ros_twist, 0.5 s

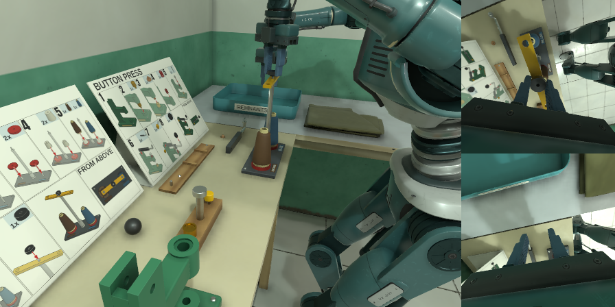R 420 -399 180, 0 0 -100, -100 -1 0, 39. L 366 -118 280, 0 -1 -100, -87 50 0, 28. Base. Camera 236 730 445, 25 -86 -45, -96 -29 3

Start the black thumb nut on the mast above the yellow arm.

right_twist: {linear: {x: 0.000, y: 0.000, z: 0.000}, angular: {x: 0.00, y: 0.00, z: 0.00}}
right_gripper: {position: 0.039}
left_twist: {linear: {x: -0.001, y: 0.000, z: -0.005}, angular: {x: 0.00, y: 0.00, z: -0.11}}
left_gripper: {position: 0.000}
cmd_vel: {linear: {x: 0.000, y: 0.000}, angular: {z: 0.000}}
